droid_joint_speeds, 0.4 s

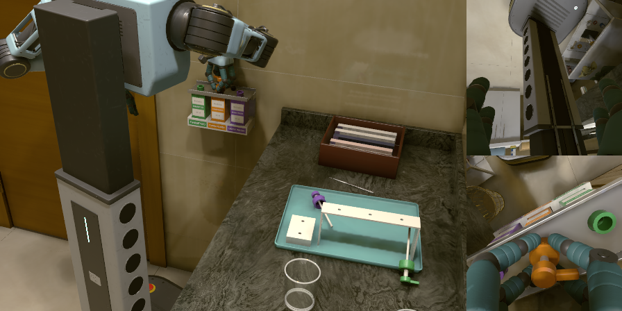R joints 65 -2 -77 62 -118 90 161, 488 60 949, 0 0 -100, 16 99 0, 6, tips 19 -11 130, 19 12 130, -19 11 130, -19 -11 130. L joints -41 40 9 137 -112 105 -31, 156 229 924, -41 -39 -82, 54 -83 13, 112, tips 19 66 131, 19 -66 131, -19 -66 131, -19 66 131. Torso joints 804. Base. Camera -816 -959 1644, 69 51 -51, 60 -80 1

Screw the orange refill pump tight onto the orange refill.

[0.04, 0.01, -0.06, 0.01, 0.05, -0.03, -0.53, 0.77, -0.002, -0.029, 0.004, 0.000, 0.034, 0.004, 0.000, 0.035, 0.003, 0.000, -0.036, 0.006, 0.00, 0.00, 0.00, 0.00, 0.00, 0.00, -0.01, 0.00, 0.000, 0.000, 0.000, 0.000, 0.000, 0.000, 0.000, 0.000, 0.000, 0.000, 0.000, 0.000, 0.000, 0.000, 0.000, 0.000]
